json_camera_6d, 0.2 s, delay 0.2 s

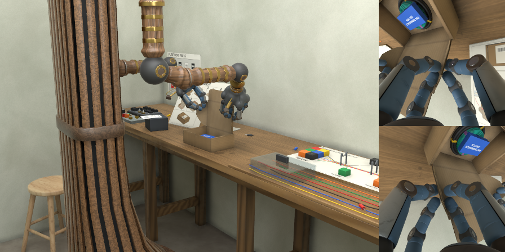R 210 -56 2038, -1 62 78, -31 -75 59, 19, tips 0 -20 178, 18 0 178, 1 19 178, -18 0 178. L 63 -100 2231, 60 80 -1, -63 47 62, 15, tips 0 18 177, 15 0 176, 3 -17 176, -15 0 176. Base. Camera 594, -1 -97 -23
{"right": {"position": [0.210, -0.056, 2.038], "rotation": [-0.951, 0.237, -0.199, -0.309, -0.746, 0.590], "gripper": 0.019, "thumb": [0.000, -0.020, 0.178], "index": [0.018, 0.000, 0.178], "middle": [0.001, 0.019, 0.178], "ring": [-0.018, 0.000, 0.178]}, "left": {"position": [0.063, -0.100, 2.231], "rotation": [-0.500, 0.364, -0.786, -0.628, 0.473, 0.618], "gripper": 0.015, "thumb": [0.000, 0.018, 0.177], "index": [0.015, 0.000, 0.176], "middle": [0.003, -0.017, 0.176], "ring": [-0.015, 0.000, 0.176]}, "base": [0.000, 0.000, 0.000]}

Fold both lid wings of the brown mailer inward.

{"right": {"position": [0.198, -0.057, 2.048], "rotation": [-0.989, 0.014, 0.148, 0.079, -0.793, 0.604], "gripper": 0.019, "thumb": [0.000, -0.018, 0.178], "index": [0.019, 0.000, 0.177], "middle": [0.000, 0.020, 0.178], "ring": [-0.019, 0.000, 0.178]}, "left": {"position": [0.071, -0.095, 2.218], "rotation": [-0.144, 0.254, -0.956, -0.753, 0.599, 0.273], "gripper": 0.017, "thumb": [0.000, 0.017, 0.178], "index": [0.017, 0.000, 0.178], "middle": [0.000, -0.018, 0.177], "ring": [-0.017, 0.000, 0.177]}, "base": [0.000, 0.000, 0.000]}
